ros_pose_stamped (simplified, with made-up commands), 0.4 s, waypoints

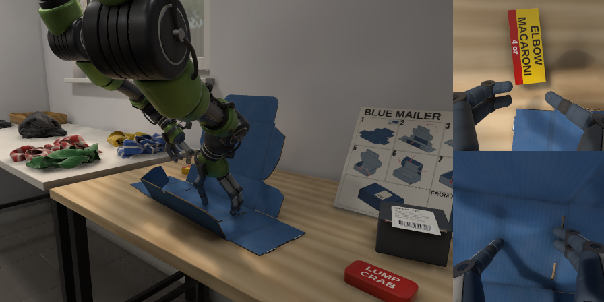R 452 -33 21, 24 -1 -97, 8 -100 3, 80, tips 0 -49 146, 12 47 147, -12 49 146. L 611 282 49, 34 -5 -94, -13 -99 0, 46, tips 0 32 129, 12 -30 131, -12 -31 130. Base. Camera -135 -561 330, 74 64 -21, 65 -76 1
right_pose: {position: {x: 0.4517, y: -0.0333, z: 0.0210}, orientation: {x: 0.992, y: 0.042, z: 0.122, w: 0.009}}
right_gripper: {position: 0.0800}
right_thumb: {thumb_x: 0.0000, thumb_y: -0.0491, thumb_z: 0.1456}
right_index: {index_x: 0.0115, index_y: 0.0475, index_z: 0.1466}
right_middle: {middle_x: -0.0115, middle_y: 0.0485, middle_z: 0.1464}
left_pose: {position: {x: 0.6106, y: 0.2815, z: 0.0487}, orientation: {x: 0.983, y: -0.062, z: 0.174, w: 0.013}}
left_gripper: {position: 0.0459}
left_thumb: {thumb_x: 0.0000, thumb_y: 0.0324, thumb_z: 0.1294}
left_index: {index_x: 0.0115, index_y: -0.0305, index_z: 0.1307}
left_middle: {middle_x: -0.0115, middle_y: -0.0307, middle_z: 0.1302}
base: {forward: 0.0000, left: 0.0000, turn_left: 0.000}

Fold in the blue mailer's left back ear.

right_pose: {position: {x: 0.4500, y: -0.0335, z: 0.0075}, orientation: {x: 0.992, y: 0.045, z: 0.121, w: 0.015}}
right_gripper: {position: 0.0967}
right_thumb: {thumb_x: 0.0000, thumb_y: -0.0523, thumb_z: 0.1453}
right_index: {index_x: 0.0115, index_y: 0.0479, index_z: 0.1463}
right_middle: {middle_x: -0.0115, middle_y: 0.0751, middle_z: 0.1424}
left_pose: {position: {x: 0.6143, y: 0.2687, z: 0.0392}, orientation: {x: 0.979, y: -0.051, z: 0.193, w: -0.049}}
left_gripper: {position: 0.0463}
left_thumb: {thumb_x: 0.0000, thumb_y: 0.0326, thumb_z: 0.1294}
left_index: {index_x: 0.0115, index_y: -0.0305, index_z: 0.1306}
left_middle: {middle_x: -0.0115, middle_y: -0.0310, middle_z: 0.1303}
base: {forward: 0.0001, left: 0.0001, turn_left: 0.000}
